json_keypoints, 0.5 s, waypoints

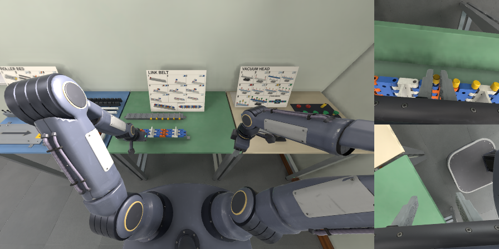R 321 -233 191, 0 0 -100, -93 37 0, 67. L 438 281 62, 34 0 -94, -1 100 0, 12. Base. Head 0 53. Camera 46 0 740, 60 0 -80, 0 -100 0
{"right": {"points": [321.4, -232.4, 311.1, 361.1, -248.9, 191.0, 280.6, -217.0, 191.2]}, "left": {"points": [397.4, 280.1, 175.3, 437.9, 296.5, 62.4, 438.4, 264.8, 62.5]}, "base": [0.0, 0.0, 0.000], "head": [0.000, 0.925]}

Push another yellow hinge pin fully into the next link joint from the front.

{"right": {"points": [321.3, -232.4, 311.2, 361.0, -248.9, 191.0, 280.5, -216.9, 191.3]}, "left": {"points": [408.1, 279.7, 175.8, 448.8, 290.4, 63.0, 449.1, 270.4, 63.0]}, "head": [0.003, 0.923]}
